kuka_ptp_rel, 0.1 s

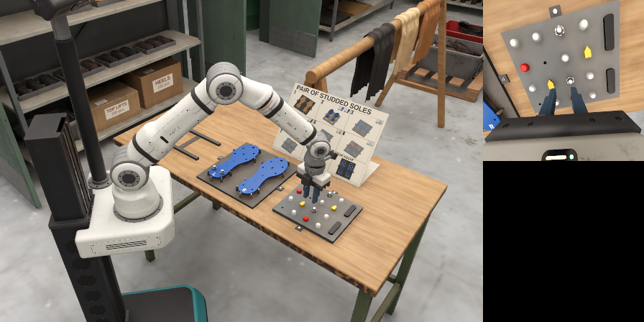R joints 3 43 91 0 46 -36, 652 -31 64, 0 1 -100, 54 -84 0, 28. Torso joints 552. Base. Camera 228 -1059 1022, 14 79 -59, 99 -17 0

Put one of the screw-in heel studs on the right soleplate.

PTP_REL {A1 0.09, A2 0.56, A3 -0.39, A4 -0.12, A5 -0.20, A6 -0.67}
